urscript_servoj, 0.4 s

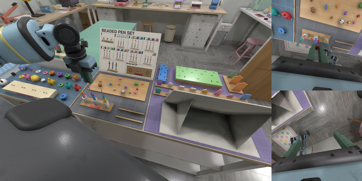R joints 25 116 19 103 120 -99 20, 389 -467 352, 0 0 -100, 0 -100 0, 110. L joints 110 83 -75 121 93 -98 54, 394 414 176, 0 0 -100, 27 -96 0, 13. Torso joints 402. Base. Head 30 48. Camera 183 39 515, 58 33 -74, 50 -87 0
servoj([0.4388, 2.0240, 0.3346, 1.7958, 2.0864, -1.7297, 0.3525]) # right
rq_move(0) # right
servoj([1.9222, 1.4402, -1.3082, 2.1058, 1.6296, -1.7042, 0.9376]) # left
rq_move(226) # left
set_torso([0.402])
set_base([0.000, 0.000, 0.0000])
set_head([0.5213, 0.8390])

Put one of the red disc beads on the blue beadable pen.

servoj([1.9176, 1.4556, -1.3064, 2.1151, 1.6354, -1.7037, 0.9329]) # left
rq_move(232) # left
set_base([0.000, 0.000, 0.0001])
set_head([0.5188, 0.8386])
